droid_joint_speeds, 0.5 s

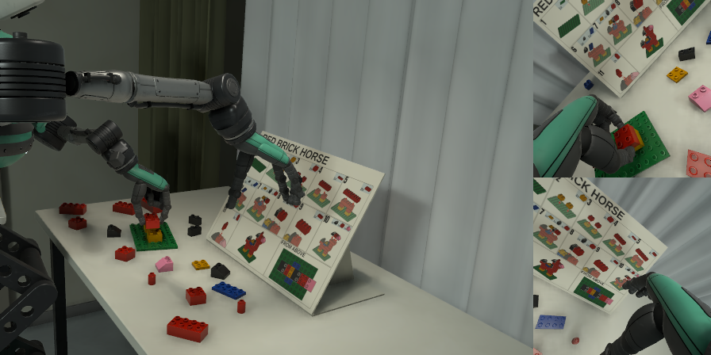R joints 24 101 -17 122 -103 52 -143, 474 -365 219, 0 0 -100, 100 0 0, 96, tips 15 -12 123, 21 106 124, 4 106 125, -13 107 122, -28 104 102. L joints 53 34 -75 127 17 -88 71, 395 5 62, 0 -1 -100, -98 18 0, 15, tips 15 -26 124, 15 -67 125, 7 -45 63, -10 -43 56, -22 -42 50. Torso joints 219. Camera -11 -1219 537, 48 83 -27, 87 -49 6

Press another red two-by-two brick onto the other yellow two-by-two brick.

[0.00, 0.00, 0.00, 0.00, 0.00, 0.00, 0.00, 0.00, 0.000, 0.000, 0.000, 0.000, 0.000, 0.000, 0.000, 0.000, 0.000, 0.000, 0.000, 0.000, 0.000, 0.000, 0.000, -0.02, 0.02, 0.00, -0.07, -0.01, 0.06, -0.01, 1.00, 0.000, 0.000, 0.000, 0.000, 0.000, 0.000, 0.000, 0.000, 0.000, 0.000, 0.000, 0.000, 0.000, 0.000, 0.000, 0.000]
